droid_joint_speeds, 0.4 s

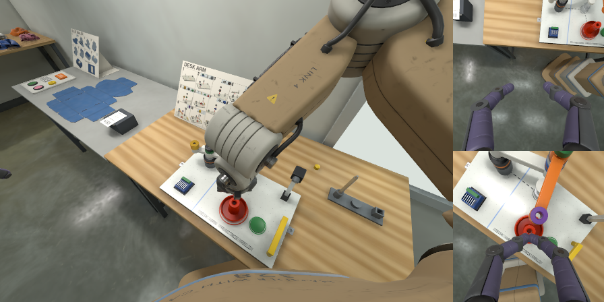R joints 114 -4 -112 122 -70 -4 -44, 317 -90 984, 28 -6 -96, -21 -98 0, 0, tips 0 -5 145, 0 6 146. L joints 150 60 -118 114 -84 32 -166, 358 358 1189, 23 -19 -95, -64 -77 0, 50, tips 0 34 146, 0 -33 147. Torso joints 562. Base. Head -13 49. Camera 94 -15 1429, 64 -15 -75, -22 -98 0

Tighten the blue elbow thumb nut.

[0.24, 0.15, -0.03, -0.42, 0.04, 0.65, 0.42, 0.66, 0.000, -0.074, 0.013, 0.000, 0.087, 0.020, -0.01, 0.00, 0.00, 0.00, 0.01, 0.00, 0.00, 0.60, 0.000, 0.000, 0.000, 0.000, 0.000, 0.000, 0.001, 0.000, 0.000, 0.000, 0.00, 0.00]
